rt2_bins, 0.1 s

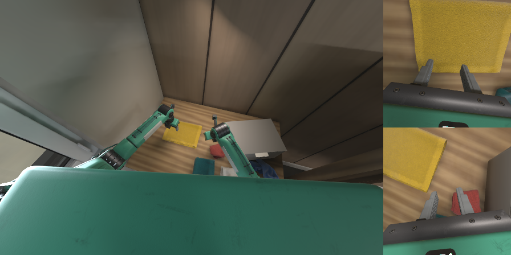R 524 -96 963, 36 13 -92, 33 -94 0, 37. L 603 162 916, 9 -8 -99, -36 -93 4, 55. Base. Head 3 58. Camera 125 4 1703, 53 3 -85, 5 -100 0

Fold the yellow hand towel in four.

0 142 130 126 128 136 132 163 121 116 129 130 126 121 135 128 128 128 128 128
